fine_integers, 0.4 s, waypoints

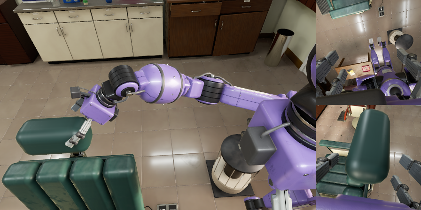R 906 -176 1241, 74 9 -67, 0 -99 -14, 128. L 479 97 1416, 0 0 -100, 0 -100 0, 128. Camera 641 208 1746, -1 -68 -74, -100 5 -3
90592,-17619,124089,-27565,818,-12193,12779,47894,9729,141574,31414,-5,-11,12799

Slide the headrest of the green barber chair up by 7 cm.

85470,-18262,128703,-27558,818,-12209,12780,47840,9730,141654,31413,-6,0,12800
